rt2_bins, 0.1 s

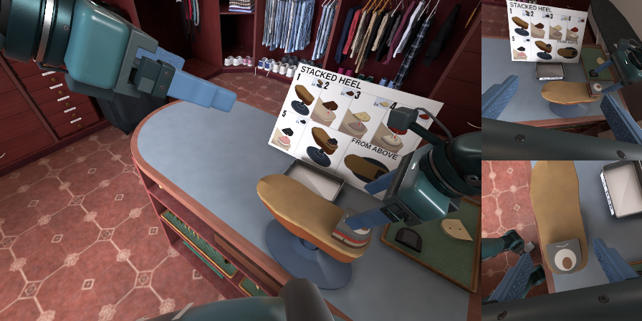R 384 -133 248, 20 39 -90, 90 -45 0, 81. L 350 128 455, 62 -56 -56, -66 -75 1, 110. Base. Camera 110 18 571, 71 16 -69, 22 -97 0

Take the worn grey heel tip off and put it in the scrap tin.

0 128 129 121 128 128 128 95 128 128 128 128 128 128 0 128 128 128
